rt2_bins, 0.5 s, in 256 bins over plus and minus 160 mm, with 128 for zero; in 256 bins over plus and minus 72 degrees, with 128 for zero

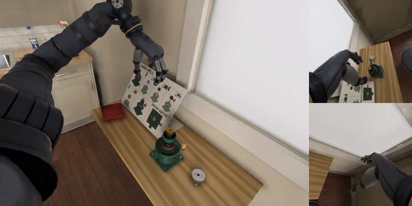R 546 18 549, 0 0 -100, 100 0 0, 96, tips 15 -12 123, 21 106 124, 4 106 125, -13 107 122, -28 104 102. L 348 460 418, 0 0 -100, -70 71 0, 50, tips 15 -14 124, 24 -79 125, 6 -79 125, -10 -40 66, -21 -39 60. Camera 195 12 661, 30 75 -59, 94 -34 5

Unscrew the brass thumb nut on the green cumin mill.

0 128 128 128 128 128 128 0 128 128 128 128 128 128 128 128 128 128 128 128 128 128 128 148 122 87 128 128 70 139 128 125 128 128 128 128 129 130 128 128 128 128 129 128 127
